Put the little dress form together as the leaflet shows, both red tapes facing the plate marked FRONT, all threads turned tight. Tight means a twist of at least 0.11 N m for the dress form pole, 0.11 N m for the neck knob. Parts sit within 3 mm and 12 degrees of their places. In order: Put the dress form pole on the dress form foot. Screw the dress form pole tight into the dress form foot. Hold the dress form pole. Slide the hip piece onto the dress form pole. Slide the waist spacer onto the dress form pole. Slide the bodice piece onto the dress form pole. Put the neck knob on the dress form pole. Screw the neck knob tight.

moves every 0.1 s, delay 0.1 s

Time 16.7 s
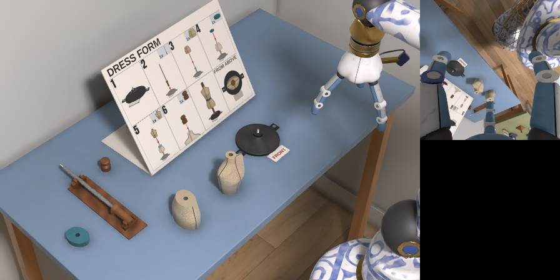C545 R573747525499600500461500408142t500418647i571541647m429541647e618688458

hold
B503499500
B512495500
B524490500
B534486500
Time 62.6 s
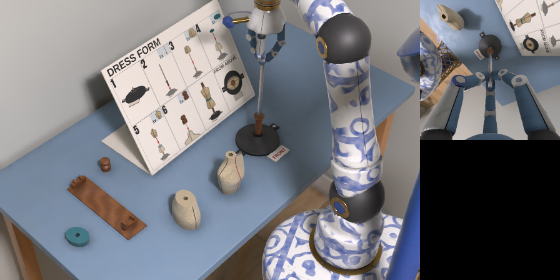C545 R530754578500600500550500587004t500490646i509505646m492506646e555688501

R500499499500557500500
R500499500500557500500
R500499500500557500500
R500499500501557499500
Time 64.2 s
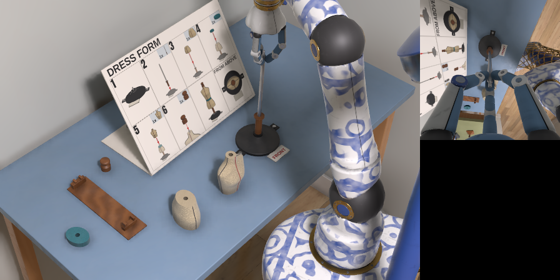C545 R530754578500600500547500412005t500489647i509505646m491505647e553688500

R500499500500463500500t500499500i501500500m499501500
R500500500499453500500t500499500i502500500m499501500
R500500500499449500500t500498499i502501499m498501499
R500500500500448501500t500497499i502501499m498502499
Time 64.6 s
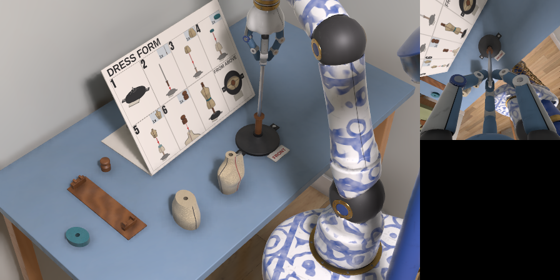C545 R530754578500600500591500459010t500487647i512506646m489506647e553688501

R500499500500447501500t500498500
R501499500500447500500i501501500m498501500
R500500500500448500500
R500500499500448500500m499500501
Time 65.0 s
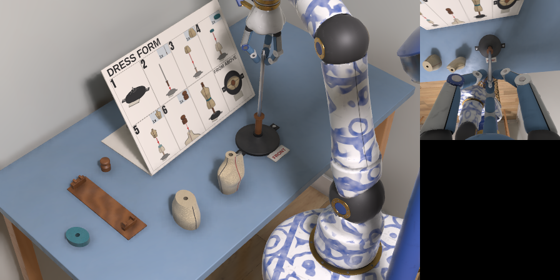C545 R530754578500600500594500534014t500485647i513507646m487507646e555687501

R500500500500448500500i500500501
R500500500499447500500
R500500500499447500500
R500500500500448500500
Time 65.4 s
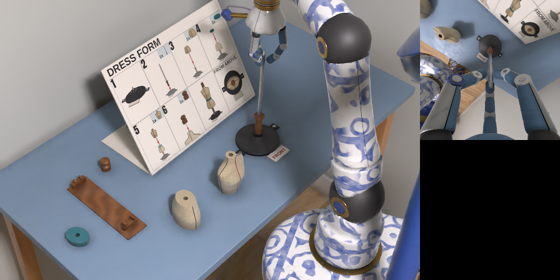C545 R530754578500600500553500585014t500485647i513508647m486508647e556687501

R500500500500448501500
R500500500499448500500
R500500500500447500500
R500500500500448500500
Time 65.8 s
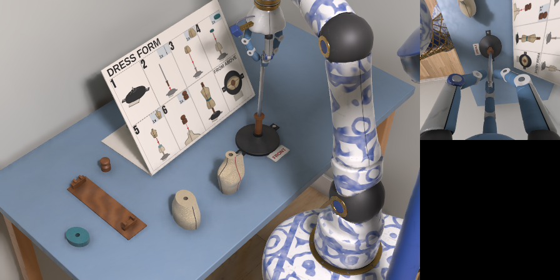C545 R530754578500600500479500598014t500485647i513508647m486508647e557687502

R501499500500448500500
R500500501500448500500
R499500500500448500500
R500500500499448500500
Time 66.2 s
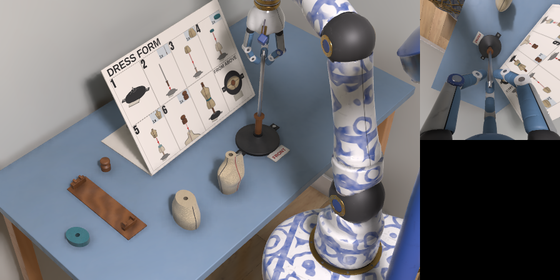C545 R530754578500600501413500549014t500485647i513508647m486507647e558687502

R500500500499447500500
R500500500500451500500
R500499499500469500500
R500499500500488500500
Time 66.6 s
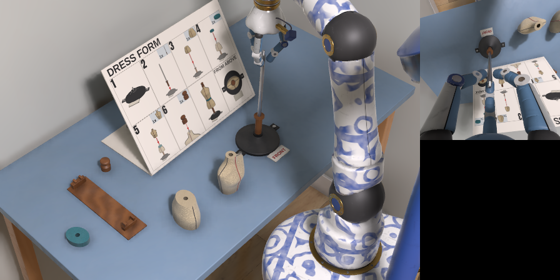C545 R530753578500600500401500486014t500485647i513508647m486507647e559687503

hold
R500500500
Rt500503500i497498500m503499500
R501500500500501500500t500505500i495497500m505497500
R501500501500502500500t500505500i495497500m505497500
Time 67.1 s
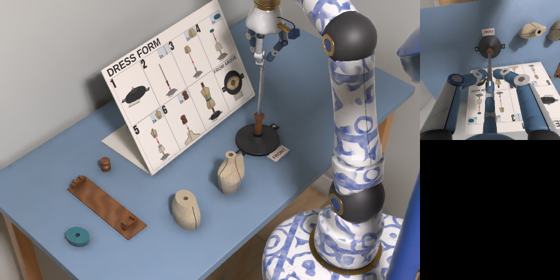C545 R530754578500600500401500484013t500486647i513507647m487507647e559687503

R501500500500503500500t500505500i495497500m505497500
R500500500500503500500t500503498i496498497m505497497
R500500500500502500500t500506496i490494493m510494493
R500500500500504500500t500511493i485491489m516491489
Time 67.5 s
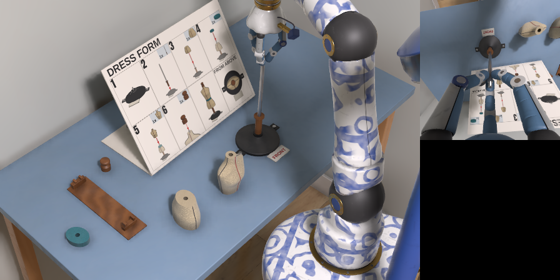C545 R530753578500600500401500488006t500489647i510506648m490506648e559687503

R500500500500512500500i484491490
R500499500500523500500
R500499500500538500500m515491490
R500499500500550500500i484493490
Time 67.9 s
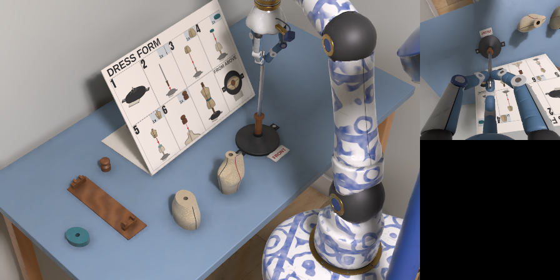C545 R530754578500600500401500513004t500490646i510504646m491506646e558687502

R500499500500556500500m513489491
R500499500500558500500
R500499500500558499500
R501499500500558499500i483495490
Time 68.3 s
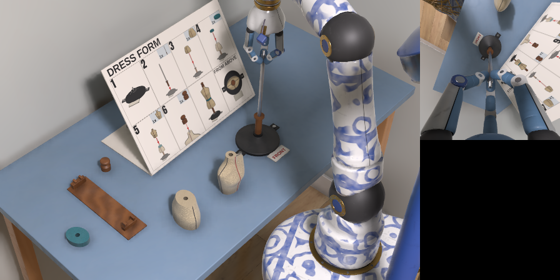C545 R530754578500600500440500580004t500490646i510504646m492506646e557688502

R500499500501558500500
R500499500501557500500
R501499500500557500500
R500499500500557500500
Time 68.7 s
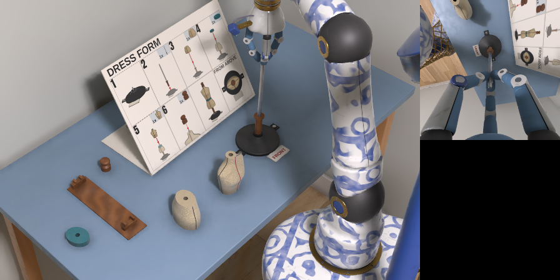C545 R530754578500600500510500600004t500490646i510504646m492506646e556687502

R500499500500558500500i482495490m512488491
R501499500500558500500
R501499500500557499500
R501499500501554499500
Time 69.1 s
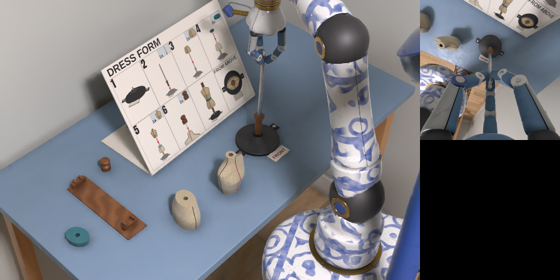C545 R530754578500600500586500551004t500490646i509504646m492505646e554688501

R500499500501548500500
R500499499500543500500
R501499500500538500500i482496490
R500499500500536500500
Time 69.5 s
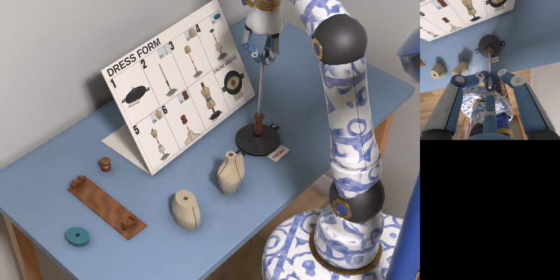C545 R530754578500600500599500486004t500490646i510503646m492506646e553688501

R501499499500536500500
R500499499500536500500t501511494i482499491m511486491
R500499499500536499500t501508496i486503494m506487494
R500499499500534499500t501509495i484503493m507486493e501500500
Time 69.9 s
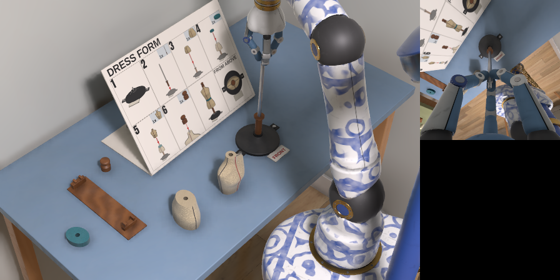C545 R530754578500600500578500438004t500490646i509502646m492507646e552688500

R500499499500524500500t501511495i484501493m508485492
R500499500500513500500t501512494i485496492m509484491
R500499500500505500500t501513493i491491493
Ri499490497m510491493
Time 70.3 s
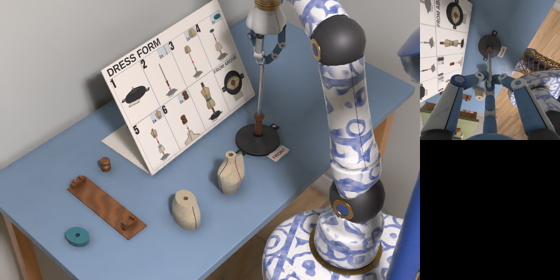C545 R530754578500600500557500418004t500489647i499510643m490500645e553688501

Rt500511494i503489499m509500496
Ri497487495m513503495
Ri494489494m512500494
Rt500505496i500493497m506503497
Rt500493499i512500501m494510501
Rt500485500i521505503m486515503
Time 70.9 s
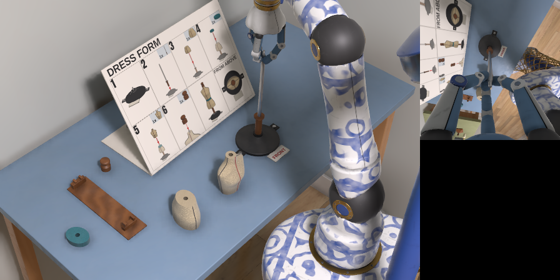C545 R530754578500600500556500417005t500489646i500510643m490496643e553688501

Rt500484501i522506504m485515503
Rt500490501i516503502m490511502
Ri507500501m496505501
Rt500500501
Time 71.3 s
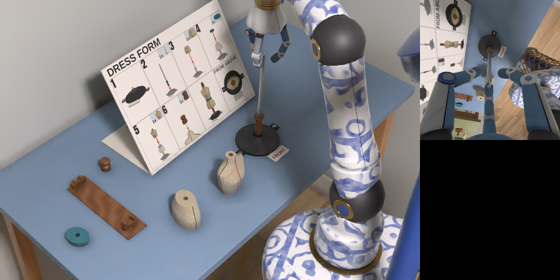C545 R530754578500600500556500417037t500473646i522514646m477513646e553688501

Rt500501500
hold
R500498500m501500500
R500492500
R500486500
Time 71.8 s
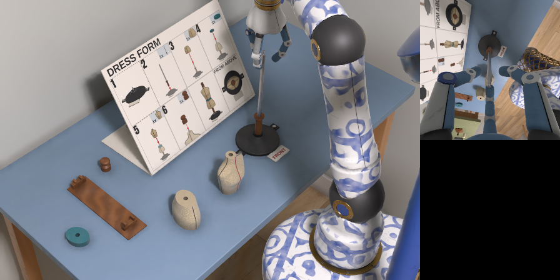C545 R530753578500600500556500417037t500474647i523513647m476513647e553688500

R500479501
R499475501
R498475505499499500500
R497481512498497501500
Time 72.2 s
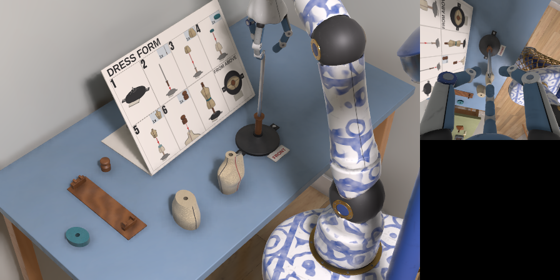C545 R530745578500600500556500417037t500474647i523513647m477513647e553688501

R495495522496493503500
R495510530494489504500
R495528535492484506500
R497541535491480509500
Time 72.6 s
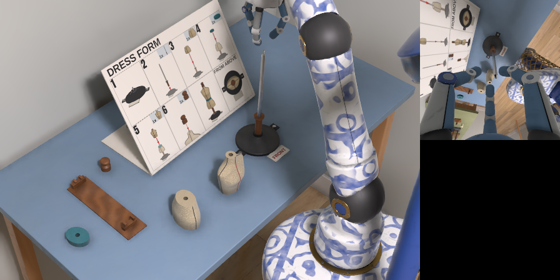C545 R528742586497600495564498423037t500474647i523513647m477513647e548693511

R501550529490478511500
R505555522490478512500
R508559514491479513500
R510559506492479514500
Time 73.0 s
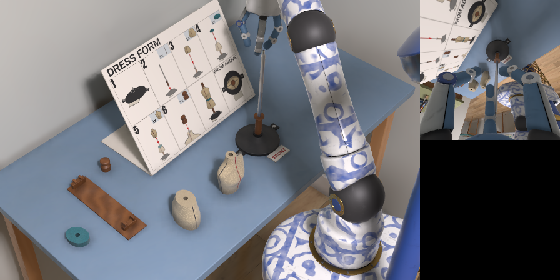C545 R529765599486596476586500450037t500474647i523513647m477513647e547708535

R512558497493479515500
R514556490493480516500
R515553483494482516500
R514547478495484514500
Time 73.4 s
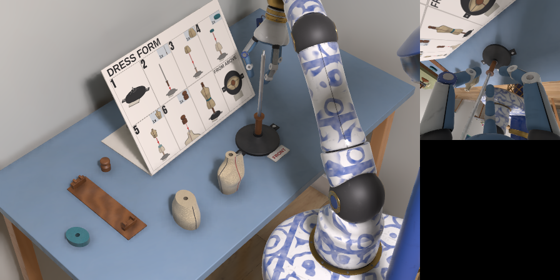C545 R533786597476589462595514474037t500474647i523513647m477513647e551714542

R508537475497489510500
R500527476
R493518477500499501500
R489514477
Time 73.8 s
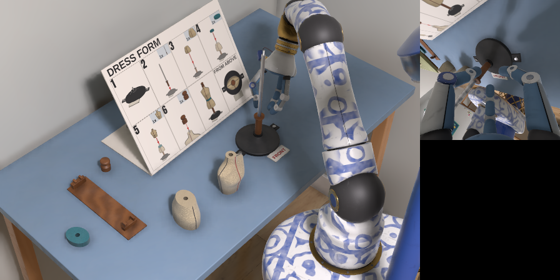C545 R535803587470583453595528488037t500474647i523513647m477513647e554716544

R490511481
R492508486
R495504492
hold
